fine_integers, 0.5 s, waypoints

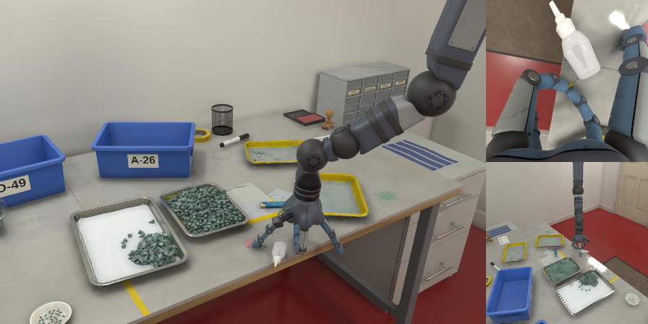R 182 234 750, 3 5 -100, 83 -56 0, 1, tips 0 -8 132, 102 0 139, 0 8 132, -101 0 139. Base. Camera -489 855 1427, 74 -50 -44, -55 -83 2
18177,23432,75044,-27472,-14689,-770,73,0,-834,13206,10186,-3,13901,36,839,13230,-10079,29,13944,0,0,0

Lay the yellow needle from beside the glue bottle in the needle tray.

19143,22413,76992,-27472,-14688,-778,0,0,-633,13076,9882,-3,14094,23,502,13036,-9829,29,14041,-21,-16,-1
